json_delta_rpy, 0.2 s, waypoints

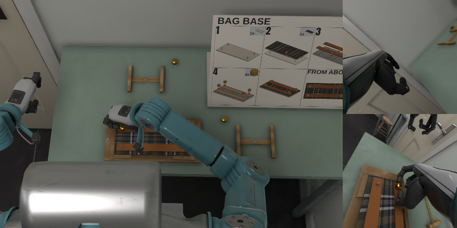R 446 38 21, 0 0 -100, 49 87 0, 7, tips 9 32 106, 28 62 108, 7 45 69. L 504 274 119, 41 -7 -91, -89 16 -42, 19, tips 17 -23 106, 17 -70 108, 6 -43 74. Base. Camera -52 -124 1310, 39 2 -92, 3 -100 -1

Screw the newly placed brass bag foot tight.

{"right": {"position": {"x": 0.2, "y": 0.0, "z": 0.1}, "grip": 0.00, "thumb": {"thumb_x": 2.0, "thumb_y": 7.0, "thumb_z": -1.0}, "index": {"index_x": -2.0, "index_y": -8.0, "index_z": -2.0}, "middle": {"middle_x": 0.0, "middle_y": 0.0, "middle_z": -0.8}}, "left": {"position": {"x": 0.2, "y": -0.1, "z": 0.1}, "grip": 0.20, "thumb": {"thumb_x": -0.4, "thumb_y": 0.1, "thumb_z": 0.5}, "index": {"index_x": -0.3, "index_y": 0.1, "index_z": -0.7}, "middle": {"middle_x": 0.0, "middle_y": -0.1, "middle_z": 0.0}}, "base": {"forward": -0.1, "left": -0.2, "turn_left": 0.0}}
